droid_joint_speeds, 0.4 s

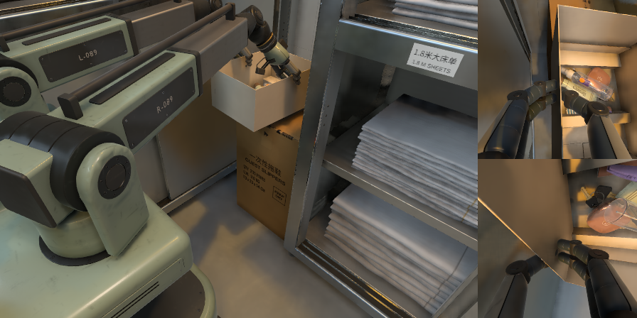R joints -22 91 243 -35 -72 -52, 784 -11 695, 49 -38 -78, 25 92 -29, 0, tips 0 -7 145, 12 8 146, -12 8 146. L joints 8 92 197 16 -62 73, 788 210 693, 52 -17 -84, -14 -98 12, 0, tips 0 7 145, 12 -7 146, -12 -7 146. Torso joints 370. Camera -1 -551 1133, 54 55 -64, 71 -70 0

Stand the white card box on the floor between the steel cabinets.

[-0.02, 0.01, -0.021, -0.04, -0.06, 0.06, 1.00, 0.000, 0.000, 0.000, 0.000, 0.000, 0.000, 0.000, 0.000, 0.000, 0.00, 0.01, -0.023, 0.02, -0.01, -0.04, 1.00, 0.000, 0.000, 0.000, 0.000, 0.000, 0.000, 0.000, 0.000, 0.000, 0.000]
